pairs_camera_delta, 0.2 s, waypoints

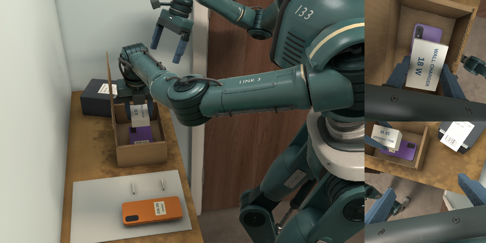R -54 -215 1306, -34 88 32, -61 -47 64, 110. L -125 -23 1225, -2 69 72, 99 -10 12, 50. Base. Camera 1571, 0 -81 -59

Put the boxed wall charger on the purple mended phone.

L: position x=+1 y=+21 z=+16 grip=-9 | base forward=+0 left=+0 turn_left=+0.0
